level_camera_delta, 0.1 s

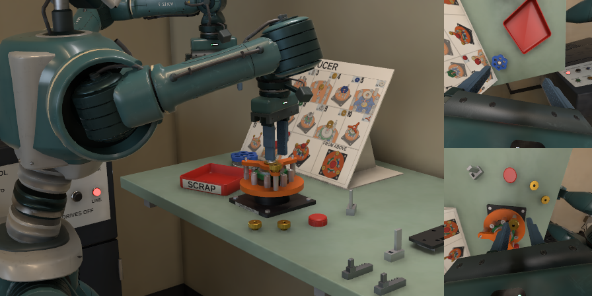R 98 413 1484, 1 100 0, -60 1 -80, 35. L -28 330 1807, 0 100 0, -99 0 -11, 110. Base. Camera 554, -1 26 97, 100 4 0

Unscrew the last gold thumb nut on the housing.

R499511517501531501500 L500500500 B500500500
